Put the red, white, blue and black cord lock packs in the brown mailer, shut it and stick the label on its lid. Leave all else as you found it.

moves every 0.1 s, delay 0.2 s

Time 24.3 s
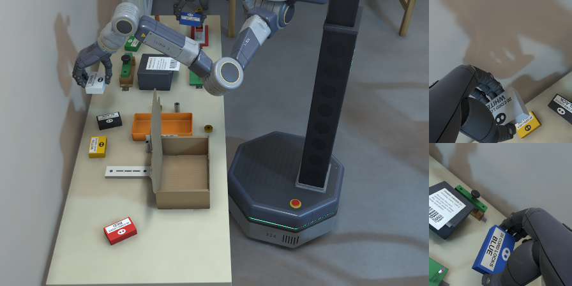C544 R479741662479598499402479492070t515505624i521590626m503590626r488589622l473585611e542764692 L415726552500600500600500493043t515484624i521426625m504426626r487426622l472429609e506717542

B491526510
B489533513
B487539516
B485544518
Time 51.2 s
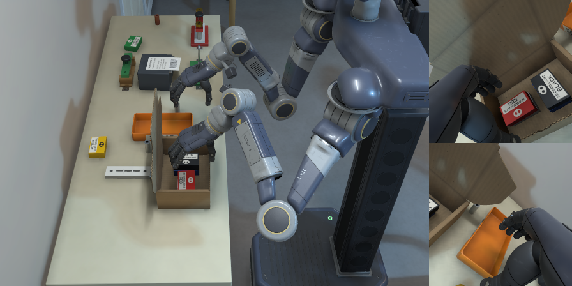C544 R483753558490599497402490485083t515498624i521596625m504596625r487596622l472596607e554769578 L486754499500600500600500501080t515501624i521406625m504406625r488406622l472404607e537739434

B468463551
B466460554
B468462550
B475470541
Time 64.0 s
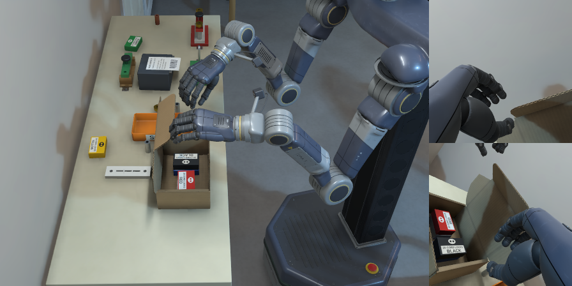C544 R487738541465590473443457430032t515523624i521570625m504571625r487571621l472573609e557767593 L479716483431569524573567514032t515476624i521429626m504430625r488429622l472427609e578764485

R492488506491513491500 L481511483508504484500
R490490505492513491500 L479513484508504484500
R487491505492513491500 L477514485508504484500
R485493505492512491500 L477515486507504484500
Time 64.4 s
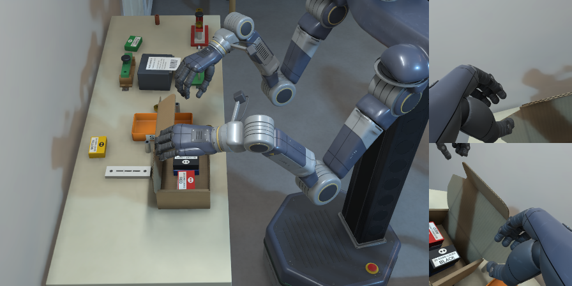C544 R483732544473590467423459451032t515523624i521570625m504571625r487571621l472573609e552763588 L471722475455581538589542516032t515476624i521429626m504430625r488429622l472427609e565751475

R483495504492512491500 L478515487507504484500
R481497504492513491500 L481512489506504486500
R480498504491513491500 L486509492505503490500
R479499503491513491500 L493505496502501495500
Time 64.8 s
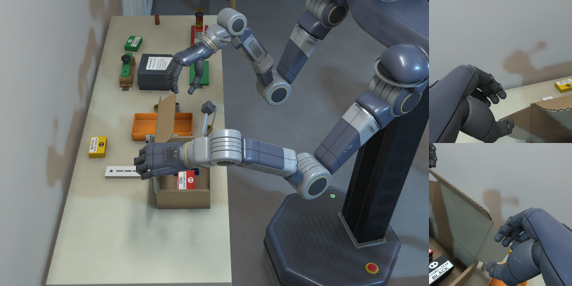C544 R475730545479589460410466472032t515523624i521570625m504571625r487571621l472573609e547760585 L462728469478584550598518512032t515476624i521429626m504430625r488429622l472427609e556737470

R478500503492513492500
R478500503492513492500
R479500504492513492500
R482500503493511493500
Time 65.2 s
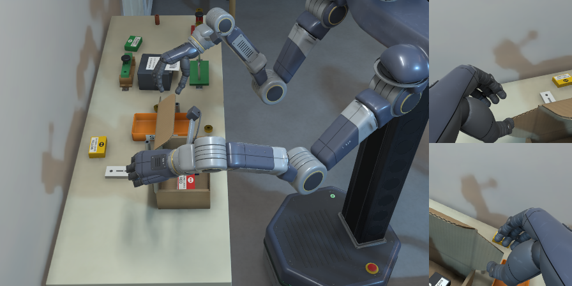C544 R465730546482586452403477495032t515523624i521570625m504571625r487571621l472573609e544756582 L460730468482584552598513512032t515476624i521429626m504430625r488429622l472427609e554734469

R486500502495508494500
R493499501497504497500
L501499500
hold
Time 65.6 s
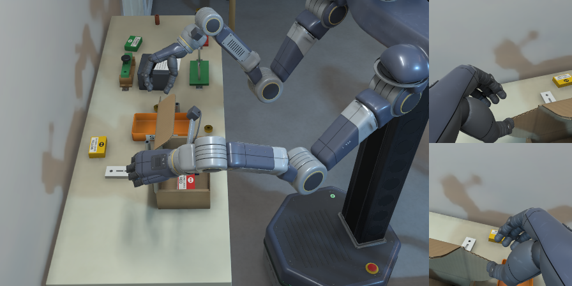C544 R459730546484584448401486508032t515523624i521570625m504571625r487571621l472573609e541753580 L460730468482584552598514512032t515476624i521429626m504430625r488429622l472427609e554734469

L501499501
hold
hold
R502506497500500501500t500505500i500496500m500495500r500495500l500495500 L502505505500500501500t500496500i500506500m500505500r500505500l500506500
R503512494500499503500 L504512509
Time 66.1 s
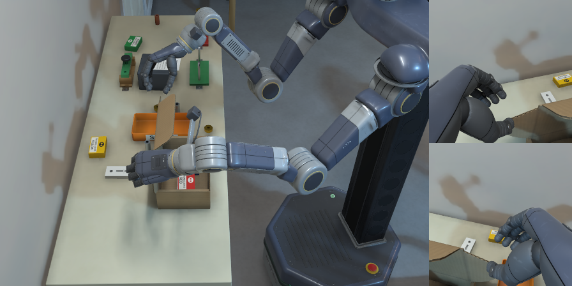C544 R459730546483584448401485508032t515523624i521570625m504571625r487571621l472573609e541753580 L460730468482584552598514512032t515476624i521429626m504430625r488429622l472427609e554734469

R503516491t500505500i500496500m500495500r500495500l500495500 L503516511500500501500i500506500m500505500r500505500
R502516490t500504500i500496500m500495500r500495500l500494500 L501516511t500497501i500506500m500505500r500506500l500505500
R501513492t500504500i500496500m500495500r500495500l500494500 L500513510t500497501i500506500m500505500r500505500l500505500
R501509495t500504500i500496500m500495500r500495500l501494500 L500509507t500496500i500507500m500505500r500506500l500505500
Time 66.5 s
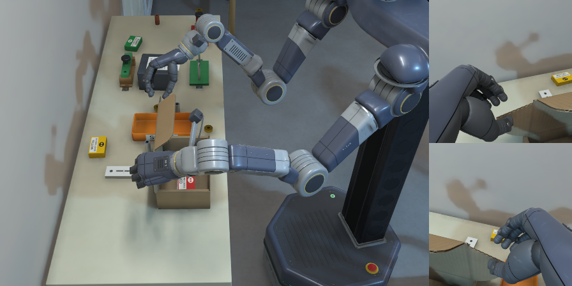C544 R460734544481583448402483507023t515528624i521566625m504566625r487566621l472568609e544756580 L461734471481584552598515512023t515473624i521435626m504434625r488434622l472432609e556738471

R501504498t500504500i500495500m500495500r500495500l501494500 Lt500494500i500507500m500505500r500506500l500505500
Rt500504500i500495500m500495500r500495500l500494500 Lt500494500i500507500m500505500r500506500l500505500
Rt500504500i500495500m500495500r500495500l500494500 Lt500495500i500507500m500505500r500506500l500505500
Rt500504500i500495500m500494500r500495500l500494500 Lt500494500m500505500r500506500l500505500
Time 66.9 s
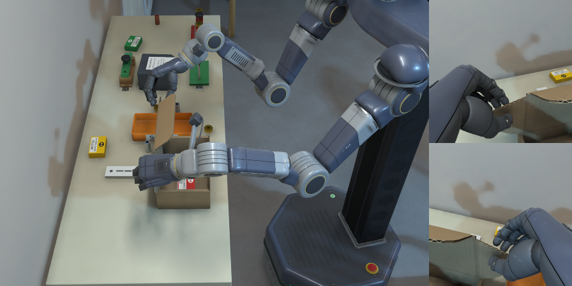C544 R460739541481583448402483507013t515532624i521562625m504560625r487560622l473561609e547758581 L460739474481584552598515512012t515469625i521443626m504440626r488441622l472438609e557741473

Rt500505500i500495500m500494500r500495500 Lt500494499m500505499l500505500
Rt500501500i500495500r500496500 Lt500498499i500503499m500501499r500505500l500506500
Rt500501500i500496500m500499500r500496500l500498500 Lt500493497i500506498m500500499r500502499l500507500
Rt500506498i500498499m500499499r500496500l500497500 Lt501488496i499509497m500501499r500503499
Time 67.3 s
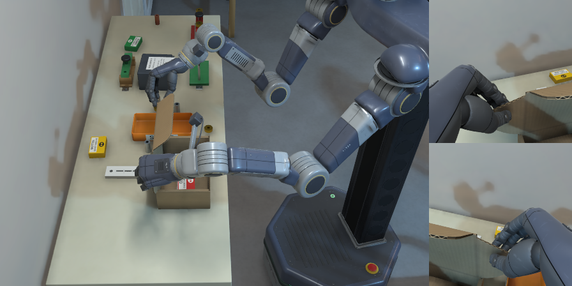C544 R460739541481583448402483507002t515537625i521555626m504553626r487553622l472553610e547758581 L460739474481584552598515512001t515463625i521448626m504447625r487447622l472445609e557741473

R501499501500501499500t501513496i499496498m500498498 L502499501500499500500t501484494i499509496m500503499r500503499
R503499501499506496500t501516494i499495497m501496498r501498499 L504499501501494497500t501485495
R506499501499512492500r501496498 L506499501501488494500t501485495i499510496r501503498
R507499500499515491500i500494498m501495498l500499500 L507499502501485492500r501504498
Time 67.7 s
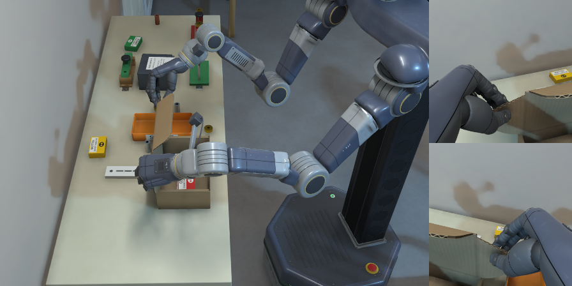C544 R460739541482583448402483508000t516537624i521552625m504552625r487551623l472551610e547758581 L460739474481583552598515512000t515463624i521449626m504448624r487449622l472451609e557742473

R507499500498516491500i500494498m500495498r501496498 L507499502502484492500
R508499499497517492500t501514495 L508500502503484492500i499509497r501504498
R509500499496517493500m500496498 L508500503504484493500
R510500498496517493500 L509501504505484494500
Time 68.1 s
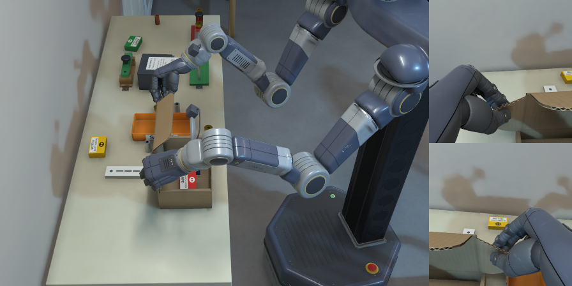C544 R462739541482584450404496528000t515538624i521552625m504552625r487551622l472550610e547756576 L463739474479584549594504533000t515463624i521450625m504448624r487448622l472451609e558744475

R510501497495518494500 L509501505505484494500
R509501496494517495500i500497498 L509501505506484494500
R509501496493517495500 L509502506507484495500
R509502496492517496500 L509503506508485496500
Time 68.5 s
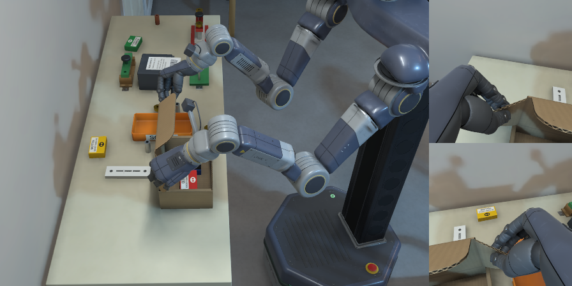C544 R466739540476583450417509555000t515538624i521551625m504551625r487551622l472549610e549754571 L466739475474583550582491557000t514463624i520450625m504448624r487448622l472451609e559747478

R510502495491516497500 L509503506509485497500
R510503495491516498500 L509503507509484498500
R509503495491517500500 L509504508509484500500
R509503495491517501500 L509504509509484501500t503484494i500507497r500502499
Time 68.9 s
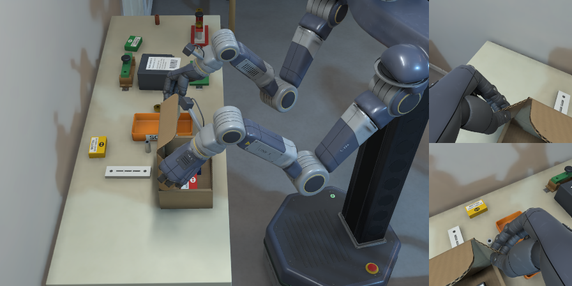C544 R470740538467578447433520572000t515538624i521552624m504551625r488550622l472549610e552754567 L470739477466578552565480573000t514463625i520451625m504448624r487448622l472451609e560750482

R509504494491517502500 L508504509509484502500
R509504494492516503500 L508505509508484504500e512513510
R509505494492516505500i499497500r500499499 L509506509508484505500
R509506494491516506500 L509506509509485506500
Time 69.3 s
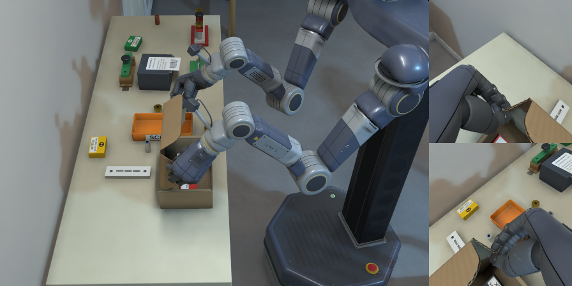C544 R473741535451570448453529583000t516537625i521551624m504552625r488550621l472549610e557755565 L473741479451570551546471584000t515464625i521451625m504448624r487449621l472451609e565755487

R509507493491515507500 L509507510509485507500
R508507493491514508500 L508507510509486508500
R508508493491514508500 L507507509509487508500i500506498r501502499
R510510494495510511500 L508510507507494511500
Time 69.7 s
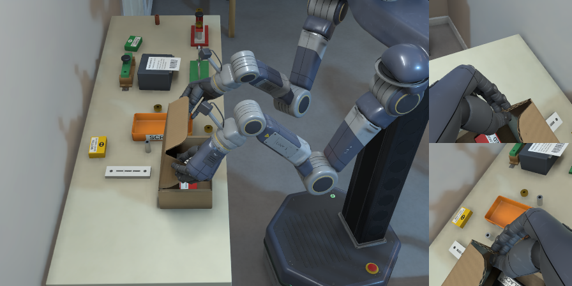C544 R476742533433559455470535589002t515535625i521551625m504553625r487551621l472549610e563758566 L477742482433559545528465589001t515465625i521450625m504447624r487448622l472451609e572762493

R512512497500506514500 L511513504505502515500
R513513499504503515500 L513514502503507517500
R513513500505502514500 L512514501501509517500
R511513500507501514500 L510513500499511516500
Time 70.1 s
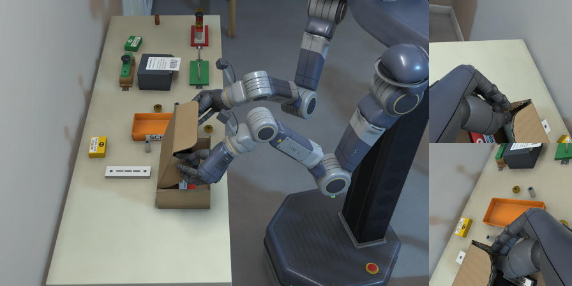C544 R480746532418544464477533592001t515536625i521551625m504553625r487551621l472549610e569764571 L480746483421542544530463588003t515465625i522450626m504446625r488447622l472451609e588770497

R510513502509501513500 L508513500497513515500
R509514502510501513500 L507513499495513515500
R507513502509501513500 L507512498495512514500
R505509501506500508500 L505508499497508509500t503481494m500505498r500502499
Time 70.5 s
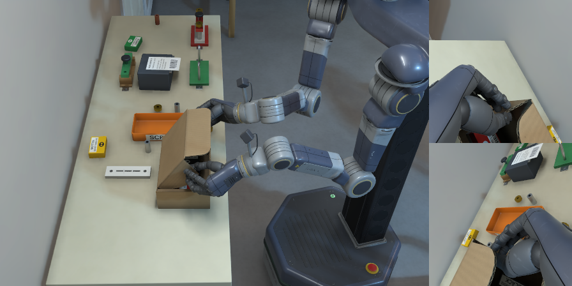C544 R485750533409531471475516596000t515538624i521552625m504553625r487551621l472549610e574768579 L484751482421525555550476583004t515466625i522450626m504446625r488447622l472451609e603773500

hold
L501501499
hold
Lt501484495i499506498m500504498
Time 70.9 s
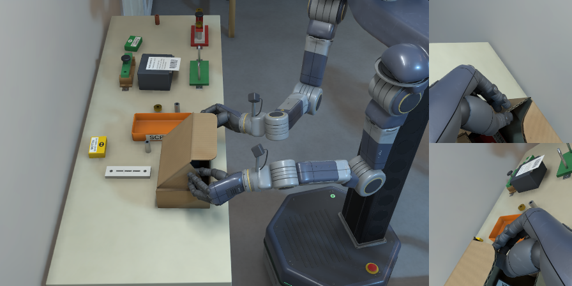C544 R486753533406523474475507597000t515538624i521552625m504552625r487551621l472549610e575769582 L486753482423519561559485579005t516467625i522449626m504446625r488448621l472451609e606774501

Lt500494498i499502499m500502499
R499501501 Lt500501500i500499500m500499500r500499500l500499500
Lt500502500i500498500m500497500r500498500l500498500
Lt500502500i501492502m500495501r500496500l500496500
Lt500502499i501491501m500495500r500495500l499495500
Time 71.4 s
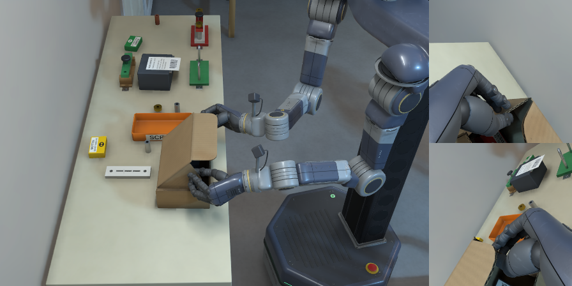C544 R487753533406523474475507596000t515538624i521552625m504552625r487551621l472549610e575769582 L486753482423519561559485579007t516470626i522450626m504446625r488448621l472451609e606774501

Lt499508499i500481499m500489500r500491500l499483500
Lt499516499i500476499m500485500r500480501l500480501
Lt499521499i499476498m500480500r500476501l500475501
Rt502515495i500496498m500495498 Lt499517499i499478499m500479500r500480501l501478500
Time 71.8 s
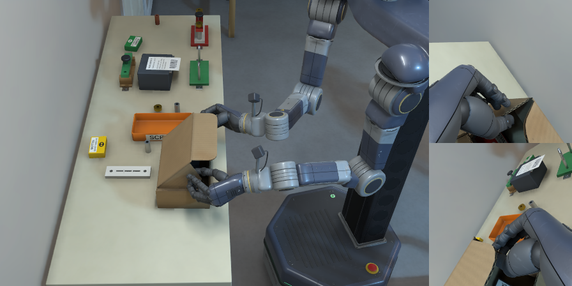C544 R486753533406523474475507596000t515538624i521552625m504552625r487551621l472549610e575769582 L486754481423519561559485579022t516475625i522439627m504437625r488440621l471439609e606774501

Lt500509500r500486500l500483499
Lt500503500r500491500l501491499
hold
R500501501500500500500 Ll500499500
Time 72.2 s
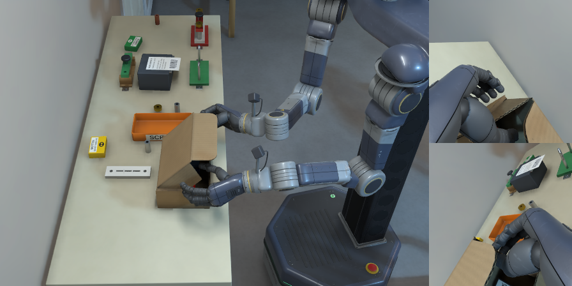C544 R486753533406523474475507596000t515538624i521552625m504552626r487551621l472549610e575769582 L486753481424519561560485579064t515494624i521414625m504415625r488417622l472414610e606774501

L501499501
L506498502
L512497501500501500500
L518494495500503500500
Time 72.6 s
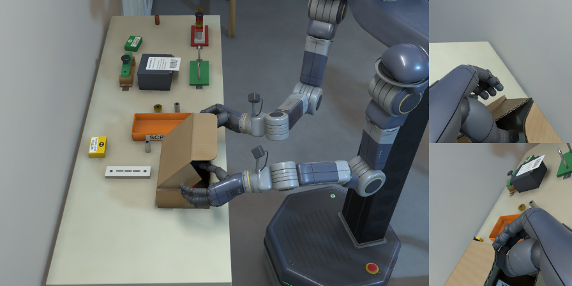C544 R486753533406523474475506597000t516538624i521552625m504552626r487551621l472549610e575769582 L486753482424519562560485579066t515494624i521413625m504413625r488412622l472411609e607774501

L522493488499505500500
L517490484494506499500
L509487485488508497500
L502485486484509496500
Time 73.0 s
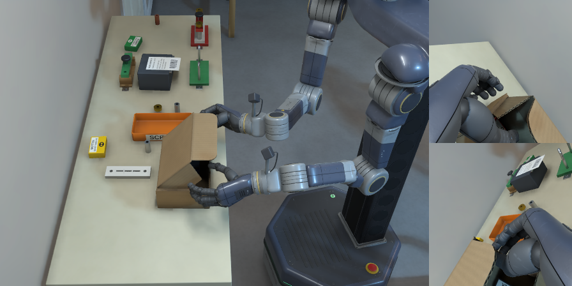C544 R486753533406523474475506597000t516538624i521552625m504552626r487551621l472549610e575769582 L493751479426520564563485576066t515494624i521413625m504413625r488412622l472411609e608774502

L499486489483509496500
L498487492484508496500
L498487494484508496500
L497486496483509496500
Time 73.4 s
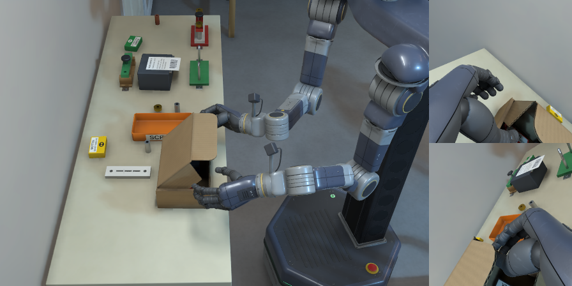C544 R486753533406523474475506597000t516538624i521552625m504552626r487551621l472549610e575769582 L495746472437540567573499569066t515494624i521413625m504413625r488412622l472411609e596772493

L496485498483508497500
L495484501484508497500
L494484504484508496500
Ri500497499m500494497 L494484506483508496500
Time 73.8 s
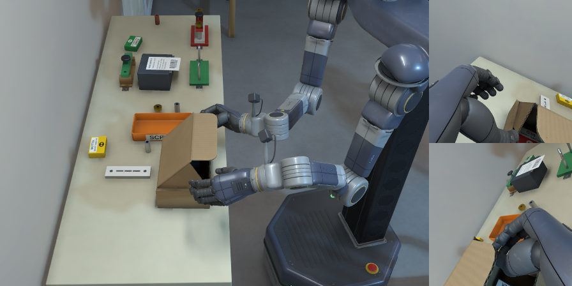C544 R486753533406523474475506597000t516538624i521552625m504552626r487551621l472549610e575769582 L494741470447557563580509560066t515494624i521413625m504413625r488412622l472411609e589769487

L493484508483508496500
L493484509484508496500
L493484510484508497500
L493485512484509497500
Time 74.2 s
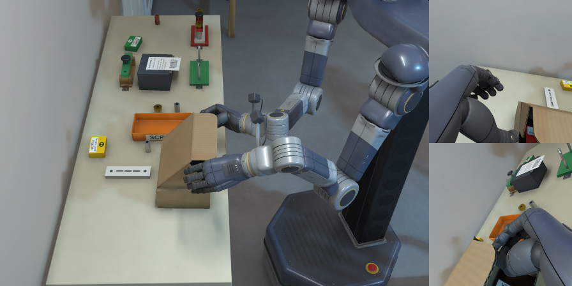C544 R486753533406523474475506597000t516538624i521553625m503552626r487551621l472549610e575769582 L492735472458574552587518546066t515494624i521413625m504413625r488412622l472411609e580763480

L494487515484509496500
L495491523484508496500e486486492
L496496533483508497500e488490497
L497500542483508497500
